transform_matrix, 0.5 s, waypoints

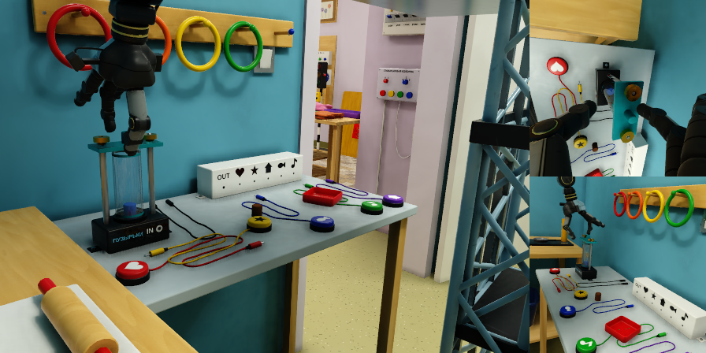R 527 373 238, 33 -4 -94, 94 -11 33, 66, tips 0 -47 176, 30 123 159, 0 42 178, -30 124 157. Camera -218 812 370, 63 -73 -25, -75 -66 3
matrix: 0.121 0.936 0.329 0.527 0.993 -0.113 -0.042 0.373 -0.002 0.332 -0.943 0.238; gripper: 0.066; thumb: 0.000 -0.047 0.176; index: 0.030 0.123 0.159; middle: 0.000 0.042 0.178; ring: -0.030 0.124 0.157

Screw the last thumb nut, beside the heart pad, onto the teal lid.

matrix: 0.121 0.937 0.328 0.551 0.993 -0.113 -0.043 0.395 -0.003 0.331 -0.944 0.238; gripper: 0.070; index: 0.030 0.125 0.156; middle: 0.000 0.045 0.178
